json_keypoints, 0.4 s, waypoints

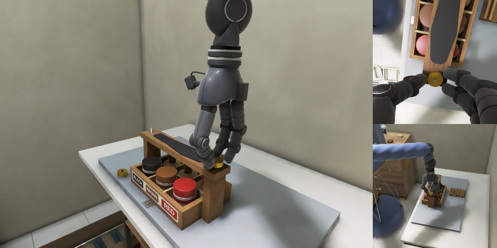R 737 -292 181, 0 1 -100, 99 17 0, 28, tips 0 -26 177, 15 24 178, -15 24 178. Base. Camera 445 -565 376, 58 75 -31, 80 -60 3
{"arm": {"points": [737.0, -292.8, 300.6, 713.3, -296.1, 180.6, 760.4, -287.9, 180.6], "thumb": [0.0, -26.0, 177.2], "index": [15.2, 24.5, 177.8], "middle": [-15.2, 24.0, 177.6]}, "base": [0.0, 0.0, 0.000]}

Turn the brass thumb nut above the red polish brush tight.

{"arm": {"points": [738.2, -293.3, 300.3, 723.1, -313.6, 180.4, 752.4, -273.0, 180.2], "thumb": [0.0, -26.3, 177.1], "index": [15.2, 25.3, 177.8], "middle": [-15.2, 25.0, 177.6]}, "base": [-0.1, 0.0, 0.000]}
